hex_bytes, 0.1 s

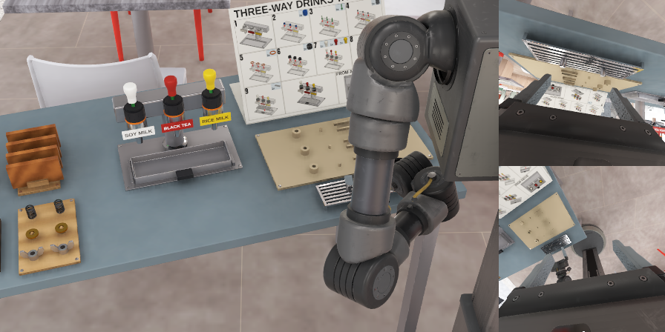R 475 684 1296, 0 100 0, 100 0 0, 110. L 250 1062 1135, -19 67 72, -97 0 -26, 110. Base. Camera 1131, -2 67 74, 100 3 0

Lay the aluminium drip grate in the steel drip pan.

8008008008008008000008287FD84E7FD7617FE012800800800
